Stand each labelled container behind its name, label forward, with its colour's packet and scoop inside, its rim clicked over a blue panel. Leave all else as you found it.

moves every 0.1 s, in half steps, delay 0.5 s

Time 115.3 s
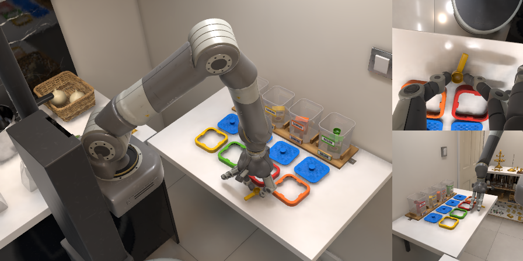C543 R520790488500600501425500567022t500475676i530619662m500521678r470613667e494631456

R535452613508478500500
R536452615508478500500
R537450612506478498500e517524526
R535450611506478498500e518528532
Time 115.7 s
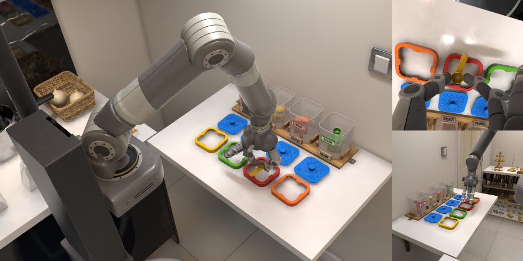C543 R527778510501600504416499554022t500475676i530618663m500521678r470613667e493629459

R535452613508478500500
R537454612508478500500
R537456612508478500500
R536464615508478500500
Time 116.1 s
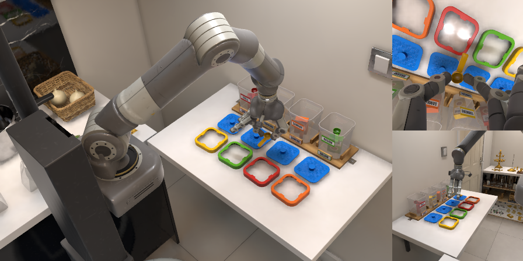C543 R535767535501600509408497539022t500475676i530618663m500521678r470612667e496633465

R534476609506478500500
R528500583506484498500
R518518551504490499500
R509514522
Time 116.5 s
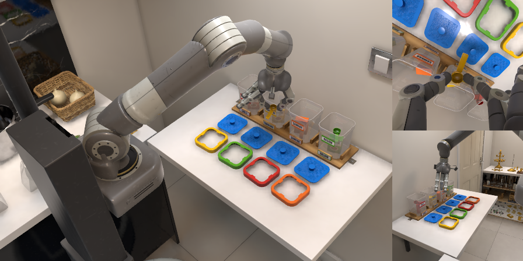C543 R543757557499599513403495524022t500475676i530618663m500521678r470612667e499639472

R504504505
hold
hold
R500514494502510499500
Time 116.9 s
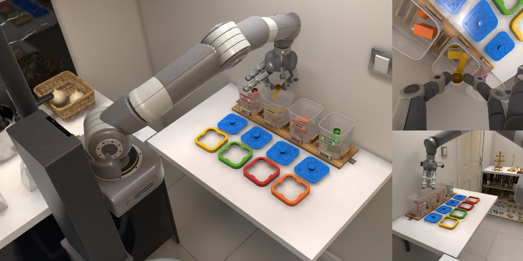C543 R549755578496599517401494510022t500475676i530618663m500521678r470612667e503651487

R501532489502518499500
R501546489500514500500
R501550496
R500540500
